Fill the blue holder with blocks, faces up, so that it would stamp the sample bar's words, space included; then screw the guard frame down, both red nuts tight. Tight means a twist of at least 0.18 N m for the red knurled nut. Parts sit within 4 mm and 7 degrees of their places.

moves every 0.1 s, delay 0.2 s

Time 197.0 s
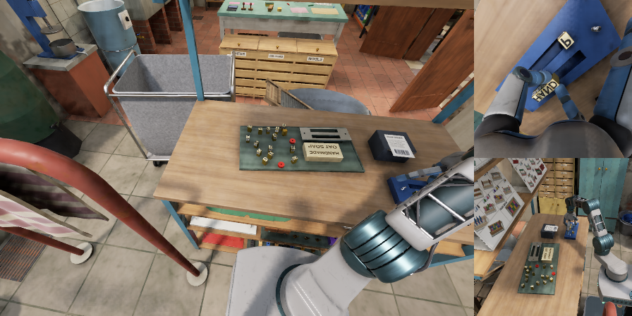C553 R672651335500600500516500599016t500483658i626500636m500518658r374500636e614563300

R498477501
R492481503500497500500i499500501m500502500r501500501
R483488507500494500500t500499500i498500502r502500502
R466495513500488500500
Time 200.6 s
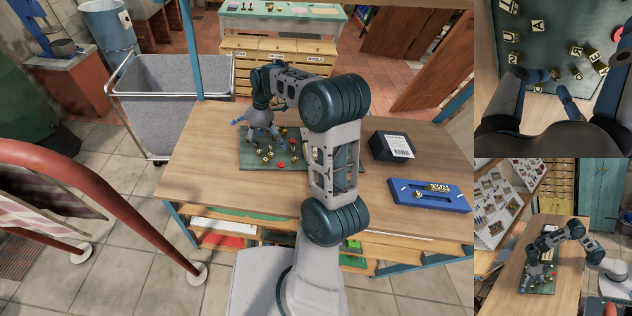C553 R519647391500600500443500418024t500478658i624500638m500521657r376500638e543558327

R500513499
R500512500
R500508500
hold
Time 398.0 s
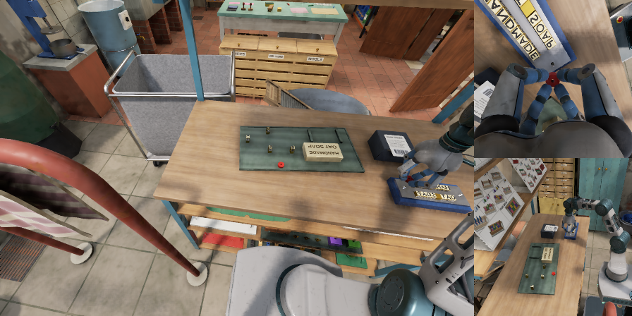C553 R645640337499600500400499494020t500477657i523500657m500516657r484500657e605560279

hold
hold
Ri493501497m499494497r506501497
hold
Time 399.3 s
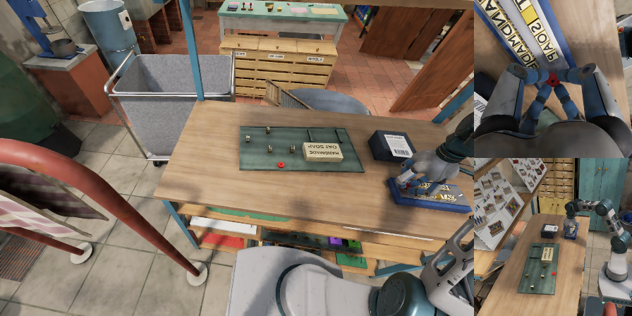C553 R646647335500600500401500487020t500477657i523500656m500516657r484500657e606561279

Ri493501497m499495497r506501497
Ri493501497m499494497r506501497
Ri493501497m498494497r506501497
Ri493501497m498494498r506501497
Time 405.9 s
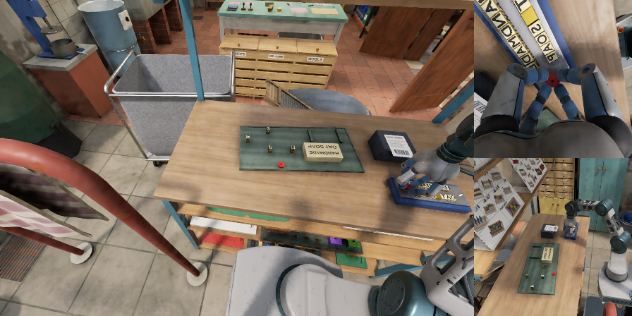C553 R646647335500600500401500487020t500477657i522500657m500516657r484500657e606561279

R500498502i493502497m498494497r506502497
R500499502i493502497m498494497r506502497
R500501501i493502497m498494497r507502497
Ri493502497m498494497r506502497
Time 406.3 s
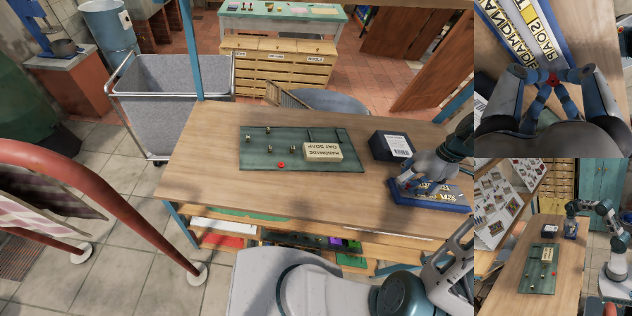C553 R646647335500600500401500487020t500477657i523500657m500516657r484500657e606561279

R500501500i493502497m498494497r506502497
R500501500i493502497m498494497r506502497
R500501500i493502497m498494497r506502497
R500501500i493502497m498494497r506502497
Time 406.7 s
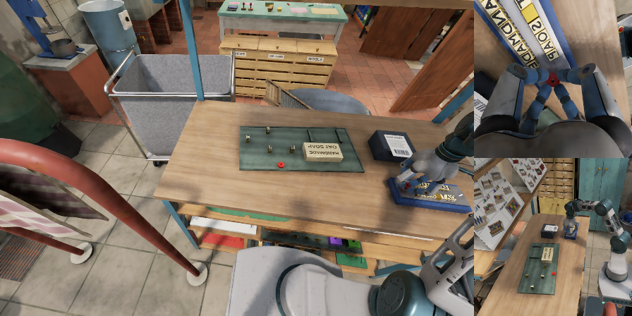C553 R646647335500600500401500487020t500477657i523500657m500516657r484500657e606561279

R500502500i493502497m498494497r506502497
R500502501i493502497m498494497r506502497
R500502501i493502497m498494497r506502497
Ri493502497m498494497r506502497
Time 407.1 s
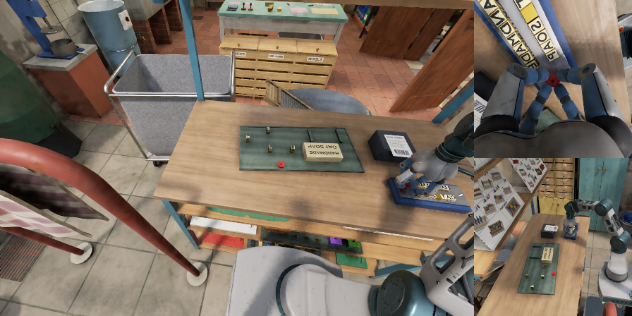C553 R646648335500600500401500487020t500477657i523500657m500516657r484500657e606561279

R500501500i493502497m498494497r506502497
R500501500i493502497m498494497r506502497
R500502500i493502497m498494497r506502497
Ri493502497m498494497r506502497
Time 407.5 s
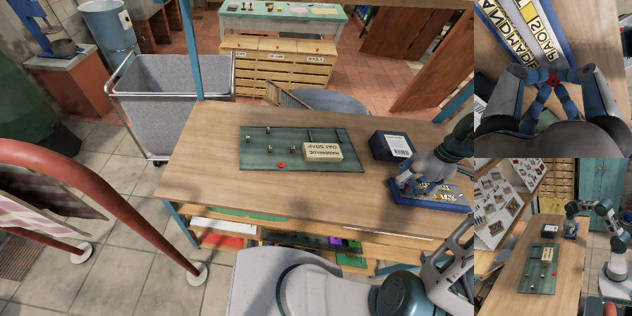C553 R646648335500600500401500487020t500477657i523500657m500516657r484500657e606561280

R500502500i493502497m498494497r506502497
Ri493502497m498494497r506502497
R500501500i493502497m498494497r506502497
R500501500i493502497m498494497r506502497
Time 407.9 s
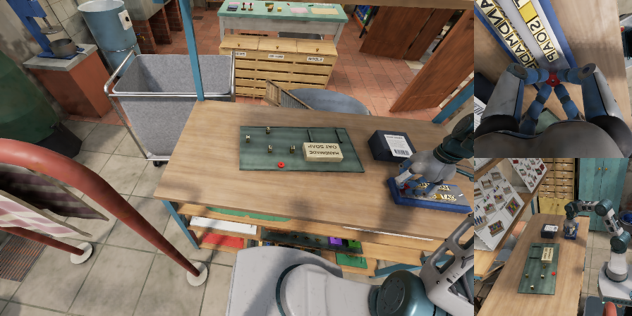C553 R646649335500600500401500487020t500477657i523500657m500516657r484500657e606561280

R500502500i493502497m498494497r506502497
Ri493502497m498494497r506502497
R500503500i493502498m498494498r506502498
R500502500i493502498m498494498r506502498
Ri493502498m498494498r506502498
R500502500499501500500i493502497m498494497r506502497
Ri493502497m498494497r506502497
R500501500i493502497m498494497r506502497
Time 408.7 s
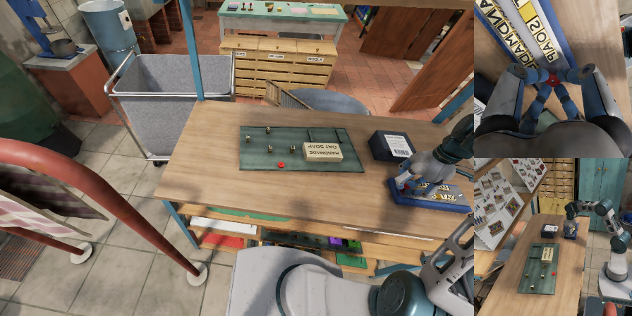C553 R646649335500600500401500487020t500477657i523500657m500516657r484500657e606561280

R500500500i493502497m498494498r505502498
Ri493502497m498494497r506502497
Ri493502497m498494497r506502497
Ri493502497m498493497r507502497
Ri493502497m498494497r506502497
R500500500501499500500t500502499i496501498m499496498r503501498
Rt500501500i499500500m500499500r501500500
R500501500501494500500t500498500i502500500m500502500r498500500
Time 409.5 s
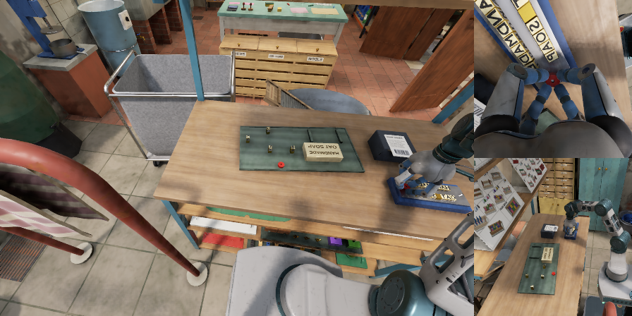C553 R646649335500600499401500488020t500477657i523500657m500516657r484500657e606561280

R500501500501484500500
R501499500500471500500
R503495498500458500500
R504494498500459500500t500501500
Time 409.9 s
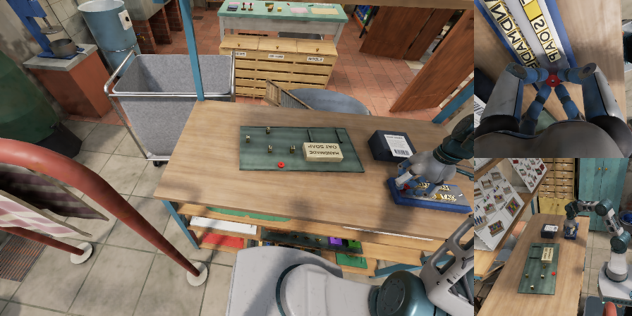C553 R646649335500600501403500476024t500475657i524500657m500518657r482500657e606561279

R503496498500475500500t500503500
R501499500500489500500i498500500
R502499501500494500500e503512496
R503499500500494500500i499500500e504526492
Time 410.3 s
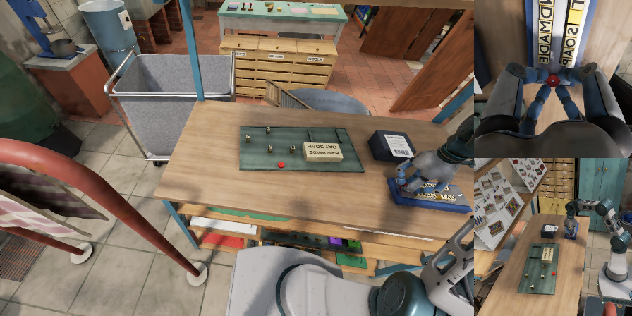C553 R647648335500600500427500432024t500476657i525500657m500519657r482500657e606561279

R500500499500494500500e500536490
R499500503501495500500
R499500504501495500500
R499501500500495500500t500499500m500505500r495500500
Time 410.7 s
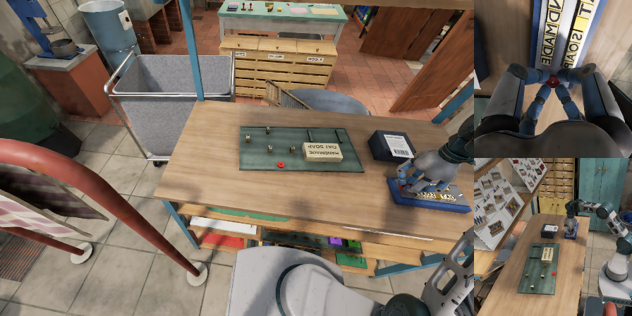C553 R648647335500600500434500425022t500478657i523500657m500519657r482500657e607570276

R498502497m500506500
Rm500506500
Ri501500500m500503500r497500500
R500500500t500499500
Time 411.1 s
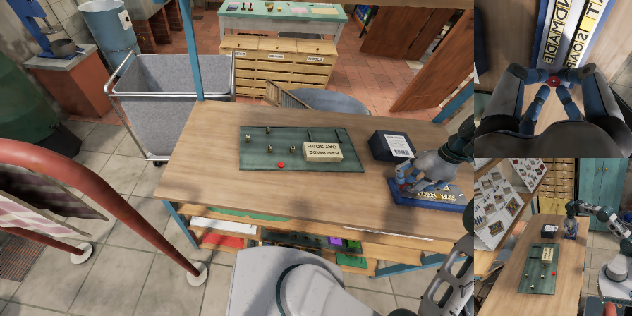C553 R647647335499600501438500421026t500477657i523500657m500522657r478500657e607575275

Rt500499501
Rt500499501
hold
hold
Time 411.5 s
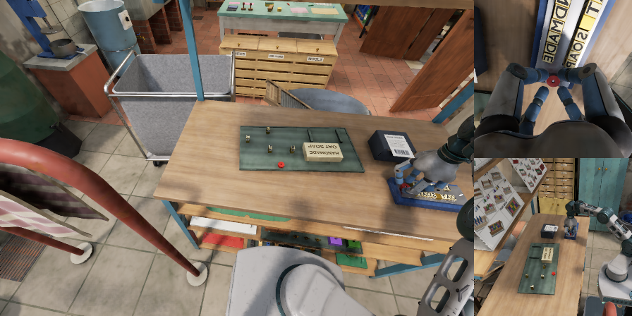C553 R647647335499600501438500421030t500476657i524500657m500525657r476500657e607577275

Rr500500501
hold
R500500500500500500500
hold
R500501500501501501500
R500504500
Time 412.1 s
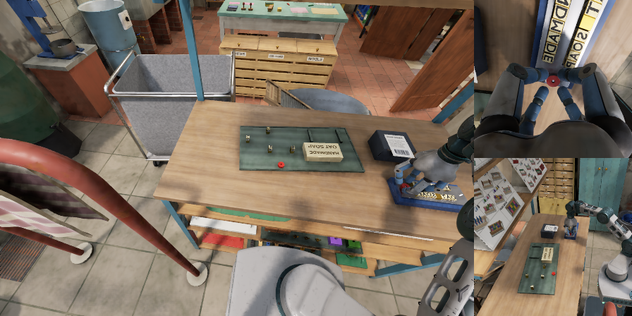C553 R647647335499600501438500421030t500476658i524500657m500525657r475500658e607577275

R500505500
hold
R500501500
hold
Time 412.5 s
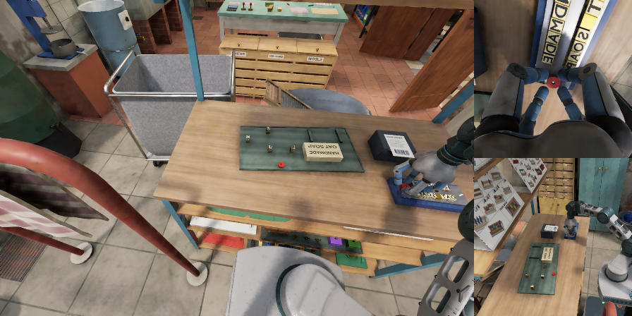C553 R647649335498600502437500422030t500476658i524500657m500525657r475500658e607578274

hold
Rt500505500i496500501m500496501r506500500
hold
Rt500505500i495500500m500495500r506500500
Rt500505500i494500500m500494500r506500500
Rt500501499i498500499m500498499r502500499
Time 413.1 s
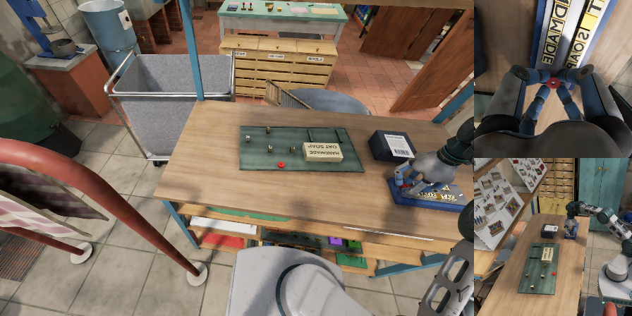C553 R647649335498600502437500422023t500480658i521500658m500522658r480500658e607578274

Rt500504498i494500497m500494497r507500497
Rt500506497i491500495m500491495r510500495
Rr509500495
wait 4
R500500500499523500500
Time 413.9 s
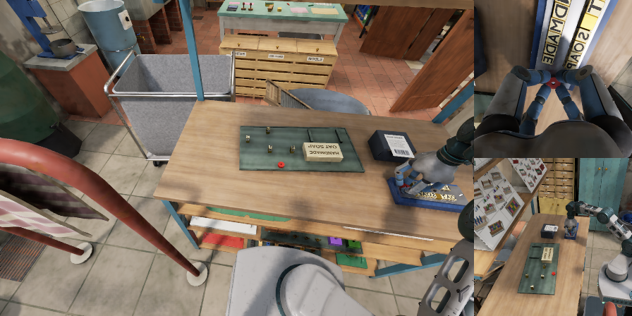C553 R647649335498600502437500422020t500481658i520500658m500520657r481500658e607578274

R500500500499546501500
R500500500499556501500e500497500
R500499500499557501500
R500499500499557501500
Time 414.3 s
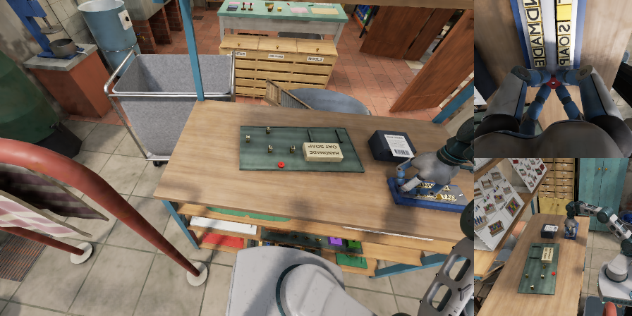C553 R647649335498600502411499455020t500481658i520500658m500520657r481500658e607577274

R499500500499557501500e501496501
R499499500499557501500
R499499500499556501500e501499500
R499500501499556501500
